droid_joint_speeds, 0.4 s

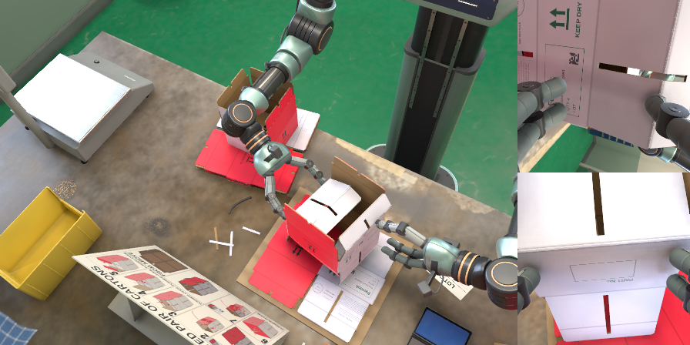R joints 8 9 86 71 -79 10, 520 -90 173, 24 87 -44, 96 -27 0, 104, tips 0 -61 146, 12 60 147, -12 60 147. L joints 25 13 66 81 -98 89, 535 123 221, -5 -93 -35, -2 -35 94, 63, tips 0 42 145, 12 -38 147, -12 -38 147. Torso joints 894. Base. Camera 943 203 1151, -37 -36 -85, -55 83 -12

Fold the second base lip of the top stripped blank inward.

[0.00, 0.00, 0.01, 0.00, 0.00, 0.00, 0.18, 0.000, 0.000, -0.003, 0.000, 0.000, 0.000, 0.000, 0.000, 0.000, 0.06, -0.12, -0.08, -0.11, -0.09, -0.07, 0.54, 0.000, -0.003, 0.000, 0.000, 0.000, 0.000, 0.000, 0.000, 0.000, 0.000, 0.000, 0.000, 0.000]
